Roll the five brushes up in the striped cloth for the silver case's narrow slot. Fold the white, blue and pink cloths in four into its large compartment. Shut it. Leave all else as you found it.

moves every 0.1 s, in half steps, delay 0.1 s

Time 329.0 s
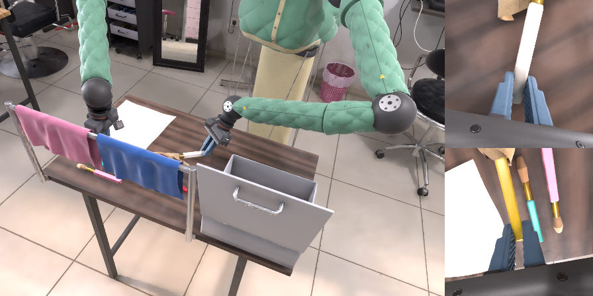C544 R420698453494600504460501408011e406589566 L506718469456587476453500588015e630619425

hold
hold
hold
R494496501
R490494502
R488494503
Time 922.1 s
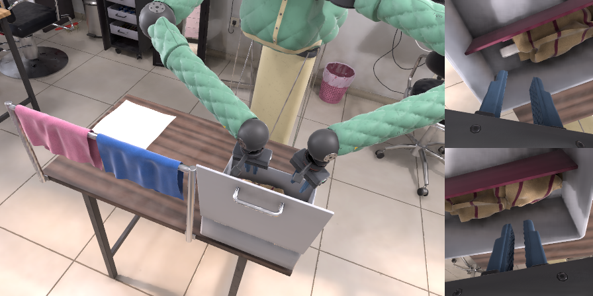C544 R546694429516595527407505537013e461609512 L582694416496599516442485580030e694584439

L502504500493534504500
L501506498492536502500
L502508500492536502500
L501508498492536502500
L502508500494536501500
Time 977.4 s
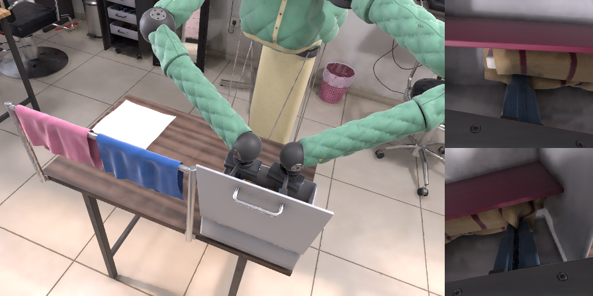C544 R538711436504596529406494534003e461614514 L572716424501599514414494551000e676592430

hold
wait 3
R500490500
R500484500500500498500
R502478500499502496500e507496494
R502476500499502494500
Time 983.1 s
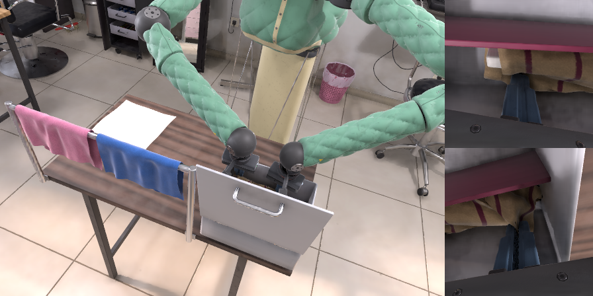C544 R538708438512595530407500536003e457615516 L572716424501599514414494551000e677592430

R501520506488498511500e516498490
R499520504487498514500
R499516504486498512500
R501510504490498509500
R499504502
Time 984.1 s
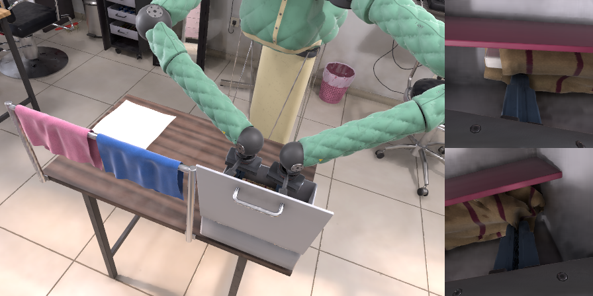C544 R538714439500598519406493534003e458613515 L572716424501599514414494551000e676592430

hold
R500496502500500500511
hold
R499498502
hold
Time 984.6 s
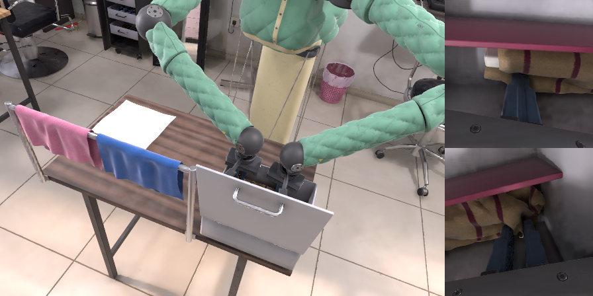C544 R538714439500598519406493534014e458613515 L572716424501599514414494551000e677592430

hold
hold
hold
hold
hold
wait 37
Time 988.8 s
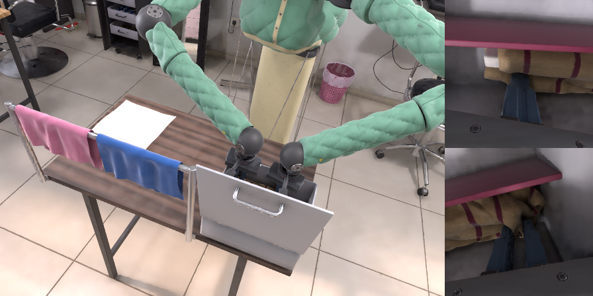C544 R538715439500598519406493534014e458613515 L572716424501599514414494551000e677592430

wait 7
R500474498 L500478502
R500450494 L500454500502500500500
R504436491504502493500e504482493 L498436499510500498500e498480499
R505436488511502487500 L495428497517500496500e490478494
R500444485513502484500 L493438496519500495500
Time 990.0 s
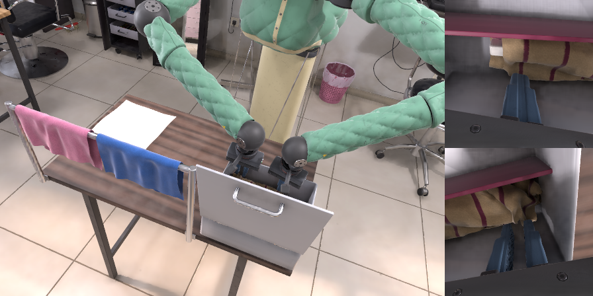C544 R538705437503598521406495535014e457609515 L572707424502598518414493550000e679589431

R501458487511502487500 L493452496516500496500
R500476494 L495472497510500498500
R502490500501500498500
hold
L501496504
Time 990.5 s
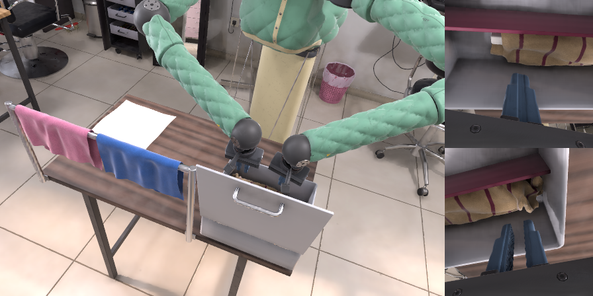C544 R539698434510596527407500536014e457608514 L571699422504596528414490549000e678586431

hold
hold
hold
hold
hold
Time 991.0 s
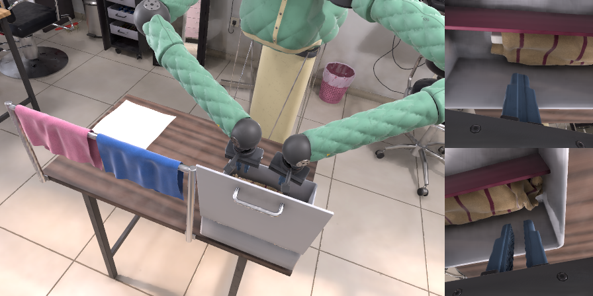C544 R539698434511596527407500536014e457608515 L571699422504596528414490549000e678586431

hold
hold
hold
hold
hold
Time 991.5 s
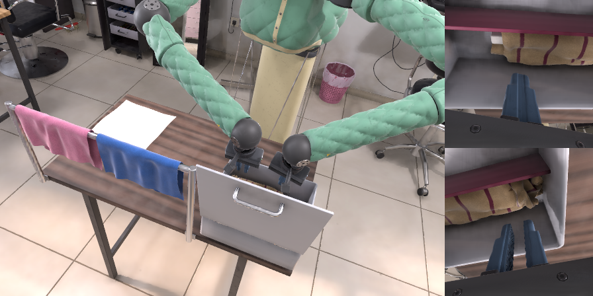C544 R539698434511596527407500536014e457608514 L571699422504596528414490549000e678586431

hold
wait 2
R495480505498498500516 L499482504496502501530
R492464508494494501500 L495466505494504501500
R486450512492492500500 L492454508492506502500
R481446515490492501500e477468508 L488448511490508502500
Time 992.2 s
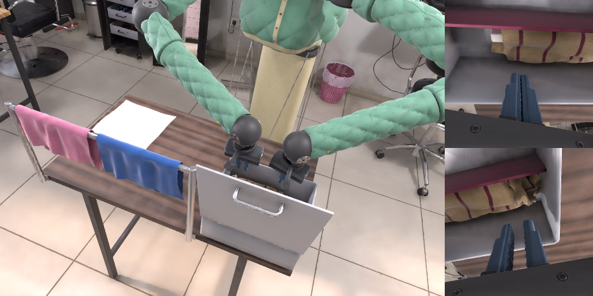C544 R538694434510596526406500534014e455606515 L571696423504597526414490551011e679585431

R473452517490488501500 L487452514489512505500
R466464521490484501500 L481460515489514505500e490484494
R456476530492480500500 L471470522491518504500
R442480538494476500500 L458476531493522504500
R431484545494472500500e449488542 L446480541495526503500
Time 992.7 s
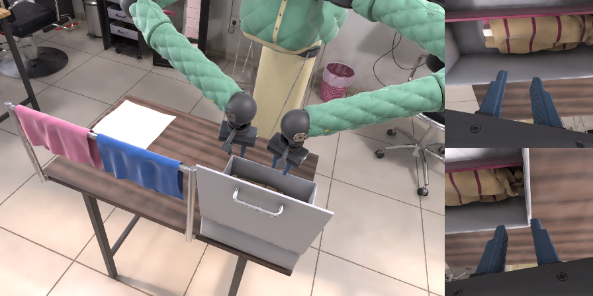C544 R532685438507598518403503523030e444598521 L567686425503599517420492559030e680581431

R420486549493472498500e443486550 L433482546495528503500
R411488556493470498500e437488560 L423482553495528503500
R406490561493470498500e433490569 L417486556495526503500
R402490562492470500500e432490575 L415486557495526503500
R402490560492472500500e440490573 L415490557495526503500
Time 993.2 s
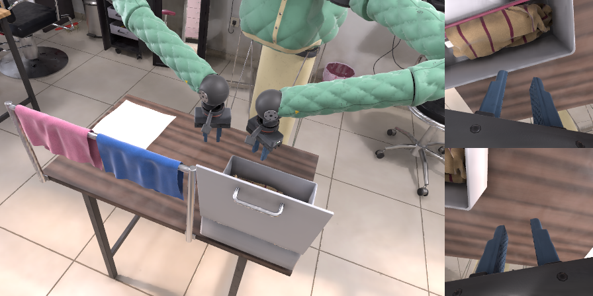C544 R508681452504599512400505495030e426592537 L548682438503599511438493579030e663579425

R406492559494472500500e443492576 L417492556493528504500
R404494560494470500500e445496582 L417494556493528504500
R410500558494470500500e452500578 L423496553497526503500
R413498555496472499500e457494575 L424496550499526502500
R411498556496472499500e462496576 L424500550499526502500
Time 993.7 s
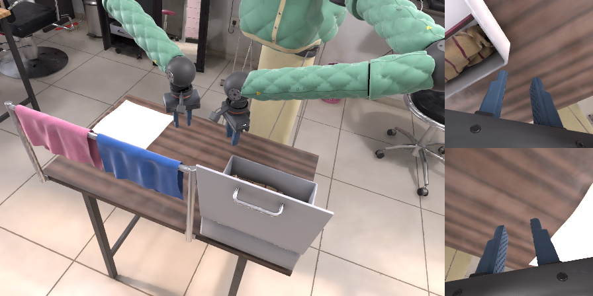C544 R485681465502600507405504470030e409589560 L528680450502600505458497591030e639579420

R413500555498472500500e465498575 L424502550499524502500
R412502558498472500500e468498576 L422502551497524503500
R413506557498474500500e473498571 L424504550496526501500
R411504556496474501500e473498579 L422504551498526500500
R411504556496472501500e477500578 L422504551499526502500
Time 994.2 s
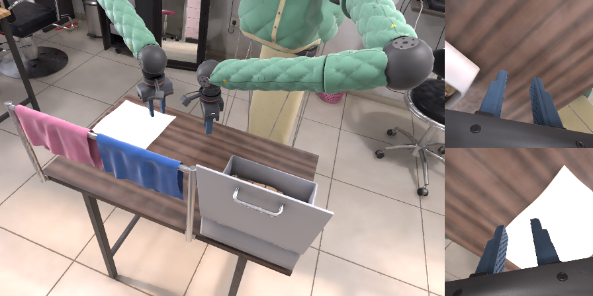C544 R459682481501600504417503445030e398586583 L505682464502600502482498598030e613580419

R413508555498472500500e480502575 L424506548499524502500
R417510554498472500500e484502568 L427510547499524502500
R418510552496472501500e488502565 L429510545499526502500
R418510552496472501500 L431512545499526502500
R424512548498474500500 L434512542499524502500
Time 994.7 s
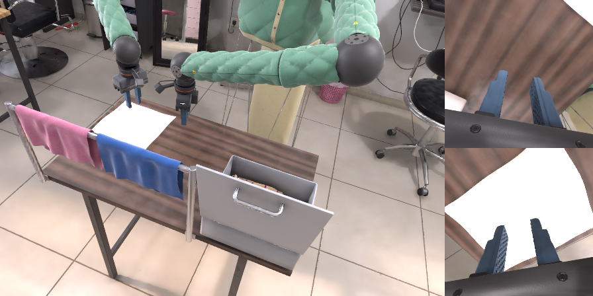C544 R436685495501600501434501425030e393584605 L484684476501600501506499600030e589583423

R429516545499476502500 L440516540499522502500
R436520539499478502500e497508536 L447520536499518502500e431524528
R442524538500482500500e500510531 L453528533500514502500e437528527
R451530533500484500500e500514516 L459534527500512502500
R456536530500486502500 L465534523500510500500
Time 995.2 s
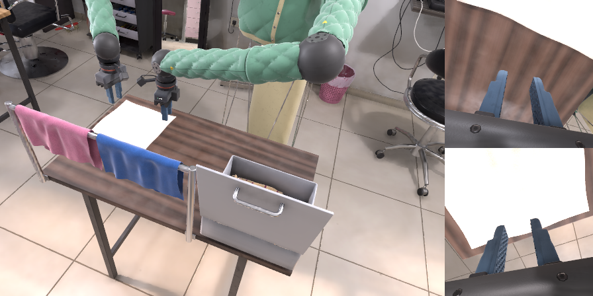C544 R417690506501600499451500413030e391585621 L468690487500600500524500597030e571588429

R461534524500488502500 L469532522498510500500
R467530523500490500500 L472532520499510502500
R472526520500492500500 L479528516500508502500
R477524516500492500500 L483522513500506500500
R482518511499494502500 L486518512500504500500
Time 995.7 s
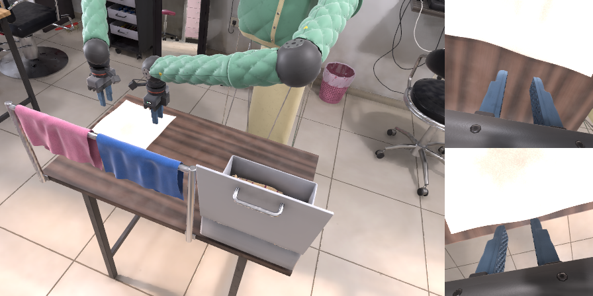C544 R406700513501600500461500408030e391589626 L459699492500600500533500595030e561595435

R486514510499496502500 L490514509500504500500
R493506506500498500500 L495506505
Le489502507
hold
hold
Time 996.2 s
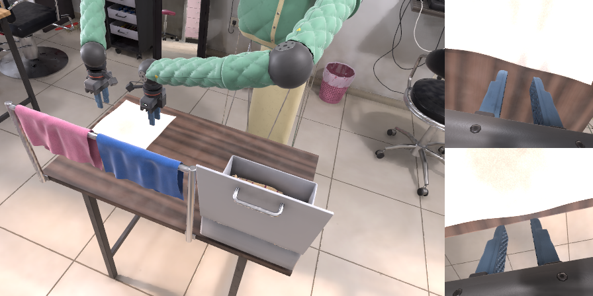C544 R402703515501600500464500407030e391590628 L456703494500600500535500594030e558597437

hold
R502496501
R504496501 L504496499
R506496500
hold
hold
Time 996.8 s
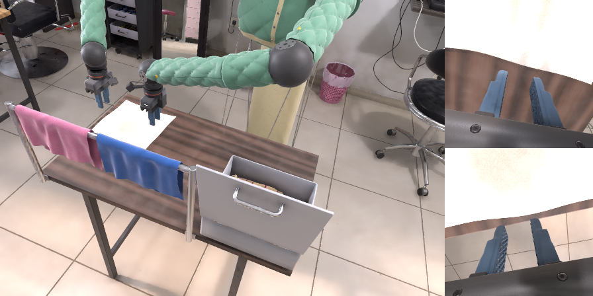C544 R403703515500600500464500407030e391590628 L457703493500600500535500594030e558596437

hold
R502508500 L502510500
R502520500 L500522500
R500532500e501516473 L498534500
R500538498 L496538501
R500540498 L499542502
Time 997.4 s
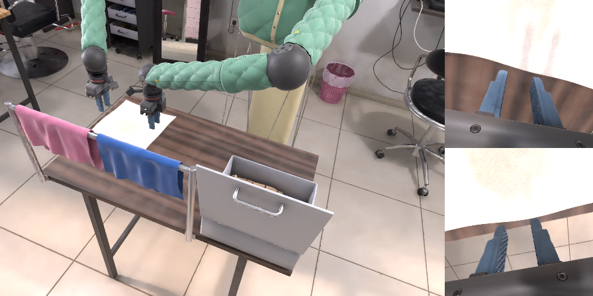C544 R402709515501600500464500407030e391592626 L456708493500600500535500594030e557599437

R502540500 L500542500
R500538500 L502540500e487532516
R502536501 L502538501e487530516
R504528499 L500530502e489526513
R504520501 L502522501
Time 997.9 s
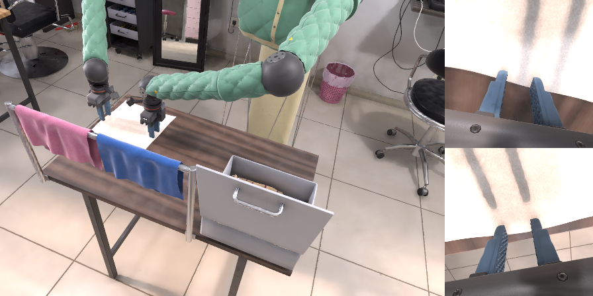C544 R402720514501600500464500407030e392596622 L455720493500600500535500594030e555606440

R502508501
R502500501
hold
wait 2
R502500501500498500497 L502500500500500500497
hold
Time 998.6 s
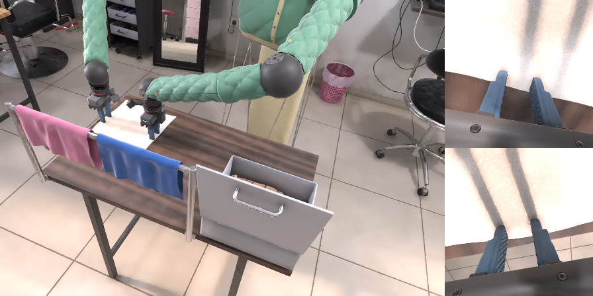C544 R402721514500600500464500407030e392598621 L455721493500600500535500594030e555608441

L504500501500500500497
R502500501500500500497
R502500501500502500497 L504500501500500500497
R502500501500502502497
R502500501500500502497 L502500501500500500497
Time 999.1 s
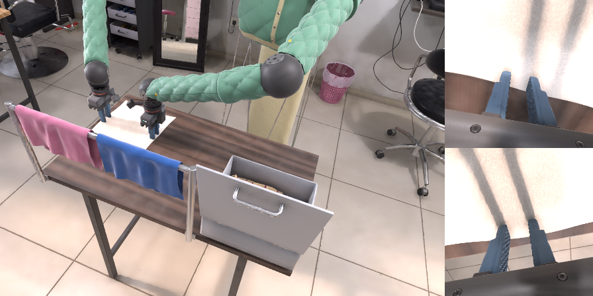C544 R402721514501600500465500406025e392598621 L455721493500600500535500594022e555608441

R502500501500500500497
R502500501500500500497 L502500501500500500497
R502500501500500500497
L504502501500500500497
R502500501500500500497
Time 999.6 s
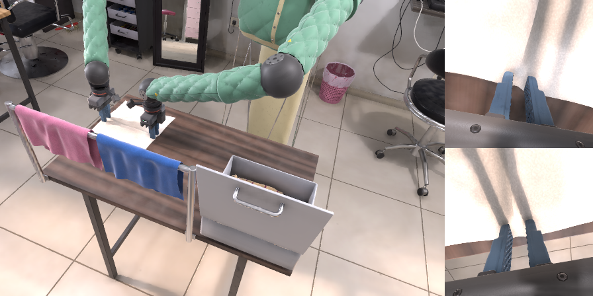C544 R402721514500600500464500407018e392598621 L455721493500600500535500594017e555608441

L504500501500500500497
R502500501500500500497
L502502500500500500497
R500500502500500500497
L504500501500500500497
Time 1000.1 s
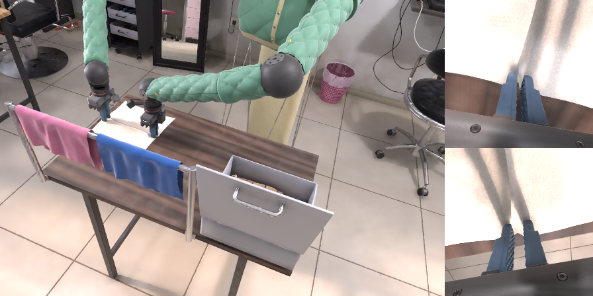C544 R402721514500600500464500407013e392598621 L455721493500600500535500594007e555608441

R502500501500500500497
hold
R502500501500500502497
hold
hold
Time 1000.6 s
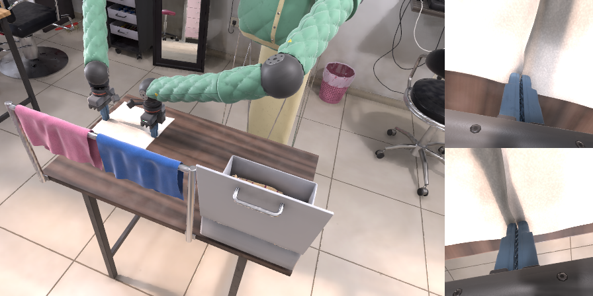C544 R402721514500600500464500407002e392598621 L455721493500600500535500594002e555608441

hold
hold
R500500502500500500507
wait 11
R500494502 L504494499
R500484502 L504486499
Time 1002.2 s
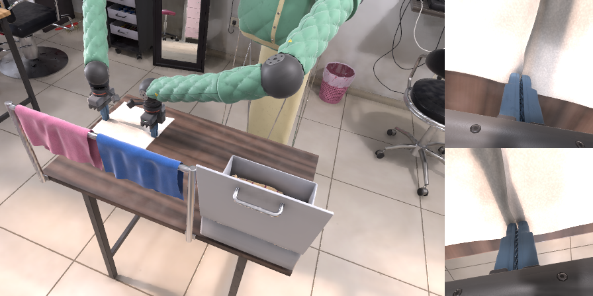C544 R402721514500600500464500407002e392598621 L455721493500600500535500594002e555608441

R502474501 L504474501
R502466501 L504466501
R502458501e499484494 L504458501
R502454501 L504454501
R502450501 L504450499
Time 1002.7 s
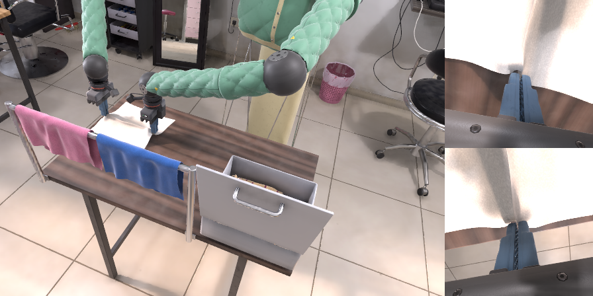C544 R402715514500600500464500407002e392595623 L456715493500600500535500594002e556605439

R502448501 L504450499e499476496
R504448499 L504448501e497472497
R504446499 L504446499
R504448501 L506448500
R506446499 L506446499
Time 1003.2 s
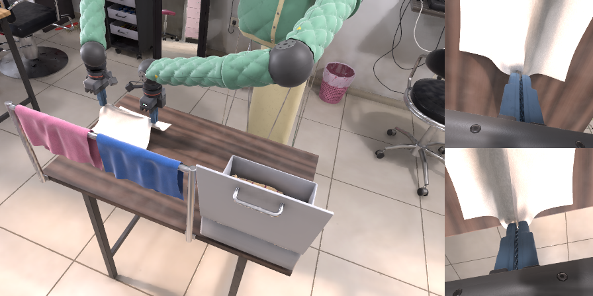C544 R402701514500600500464500407002e391589627 L456701493500600500535500594002e558596437

R510448498e499486496 L510448498
R511450495e499482488 L512452499
R517448494 L517448496
R525448492 L525448494
R531452490 L531452490
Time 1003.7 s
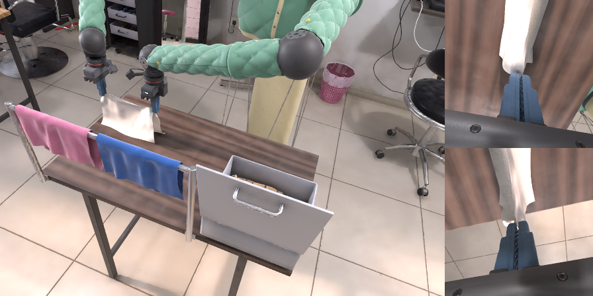C544 R405688513500600500464500407002e391584629 L459688492500600500535500594002e561588434

R534456487 L534458489e522480488
R536468487 L536468489e524482488
R536478487 L538478488e526488487
R538484486e500496467 L538486486
R540486486 L542488485
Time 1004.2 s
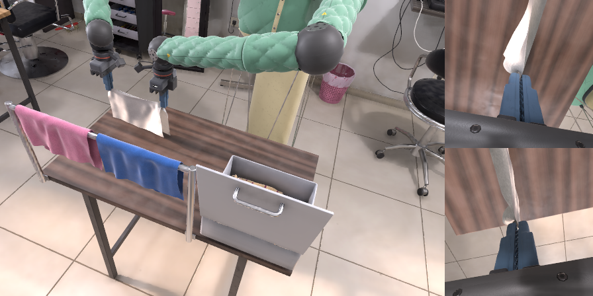C544 R413680510500600500464500407002e391582627 L468680489500600500535500594002e570582430

R542486485 L542486485
R542496487 L542494485
R538492486 L538492486
R534494489 L534494489
R532496490 L531496492
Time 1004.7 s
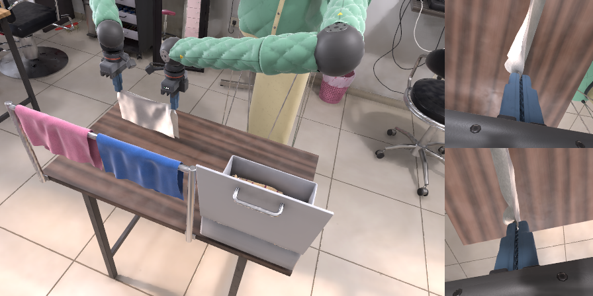C544 R423678506500600500464500407002e391580621 L477678485500600500535500594002e579579426

R527496491 L527496491
R521496495 L523496492
R517496496 L519498495
hold
hold
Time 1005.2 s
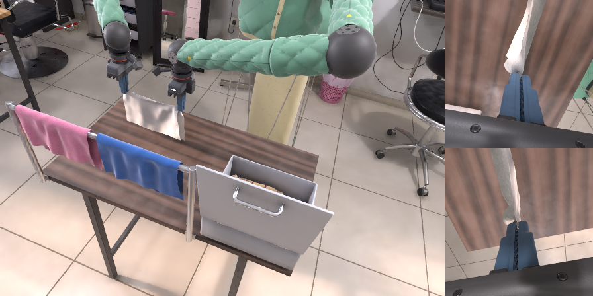C544 R429678504500600500464500407002e391581618 L483678483500600500535500594002e585579424

hold
hold
hold
hold
hold
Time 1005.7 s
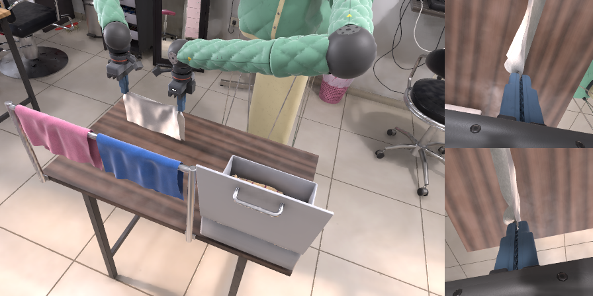C544 R429678504500600500464500407002e391581617 L483678483500600500535500594002e586579424

hold
hold
hold
hold
hold
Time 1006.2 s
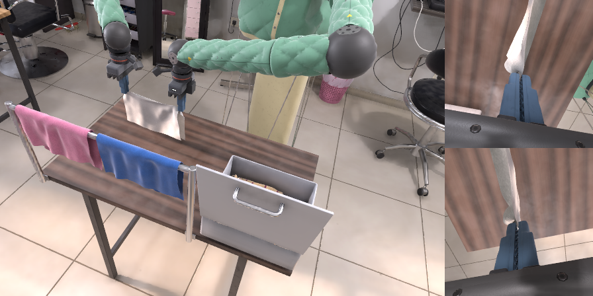C544 R429678504500600500464500407002e391581617 L483678483500600500535500594002e586579424

hold
R504496501
R501496496 L503496495
R496496484498500500500 L498496484498500500500
R493496473e502502468 L493496473
R489498464496500501500e504502460 L489498464496500501500
R484496454497500503500e505502453 L486498454497500503500
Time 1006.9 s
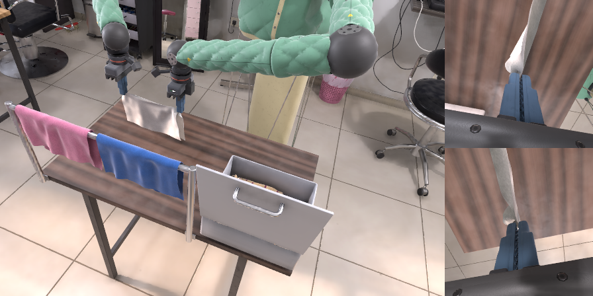C544 R428678501500600499464499407002e391581615 L482678480500600499535501594002e586579424

R483496451495500503500 L483498451495500503500
R483496449495500503500 L483498449494500501500e492506502
R483494451495500503500 L481494451494500501500e490498502
R484496454494500501500 L484496454495500503500e494502501
R485498458492500502500 L487498458495500503500e494506501
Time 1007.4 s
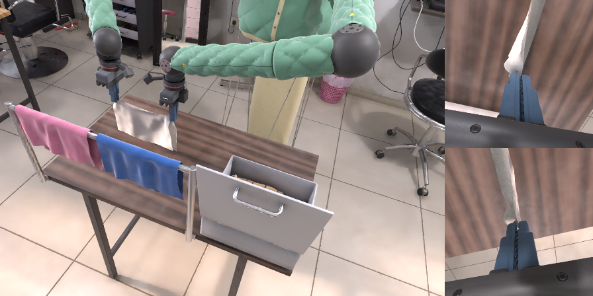C544 R423678488498600495464495407002e392580606 L477678467498600495535505594002e587577424

R488498460491500504500 L488498460492500502500
R488502462489500507500 L488504462486500503500
R489510466485500506500 L489512466485500506500
R491516471483500506500 L493516471484500508500
R497522488481500507500 L499520488482500509500
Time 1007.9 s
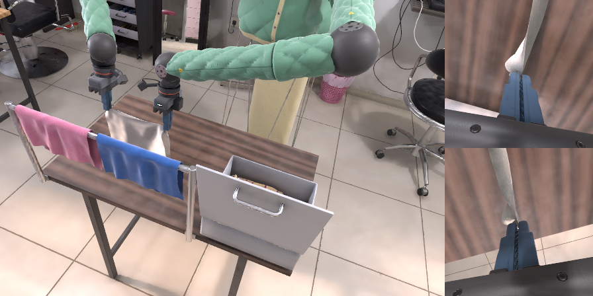C544 R419679478495599488464487407002e393583601 L473679457496599487535513593002e586577424

R507524511482500509500 L507524511481500507500
R515526533482500509500 L514526531483500506500e473514507
R520526545481500507500 L520526545483500506500e469514508
R520524546483500506500 L520526546483500506500
R522522544485500506500e498520533 L520524545483500506500
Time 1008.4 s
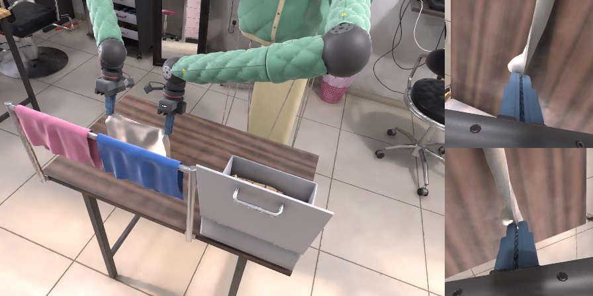C544 R420687480489595470466468412002e392588610 L474686460489595471534531589002e582578425

R521522542487500505500e499520535 L521522542485500506500
R519518541487500505500e500526539 L519518541487500505500
R518516539489500505500e501526535 L518516537489500505500
R514512531491500504500e501520527 L514512531491500504500
R512506522492500502500e502514514 L512506522492500502500
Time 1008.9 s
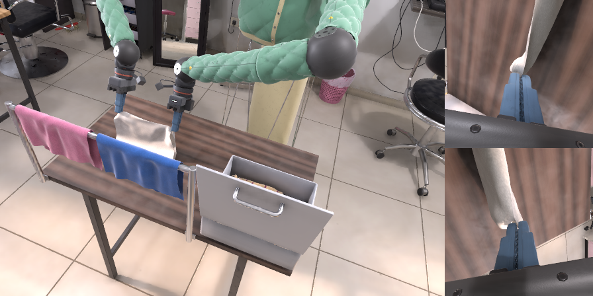C544 R424692491484590459468456416002e391593623 L478692471484590459532544584002e576583427

L507500511
L505498503
hold
hold
hold
